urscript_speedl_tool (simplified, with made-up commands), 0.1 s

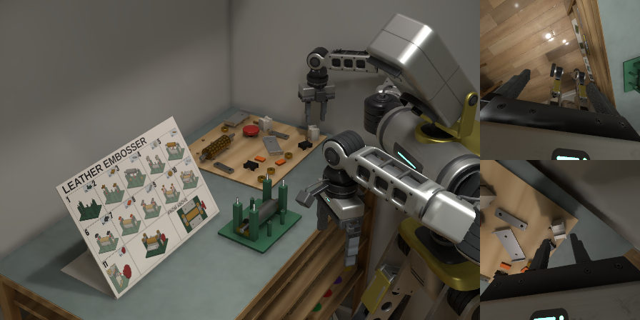R 244 956 1871, 1 100 -1, 97 0 23, 40. L 185 781 992, 0 100 0, -32 0 95, 110. Base. Camera 1045, 0 51 86, 100 1 0

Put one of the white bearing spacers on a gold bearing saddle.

right: speedl(in_tool([0.000, -0.001, 0.027, 0.00, 0.00, 0.00]), a=5)
right: rq_move(163)
left: speedl(in_tool([0.000, 0.000, 0.000, 0.00, 0.00, 0.00]), a=5)
left: rq_move(0)
set_base([0.000, 0.000, 0.00])
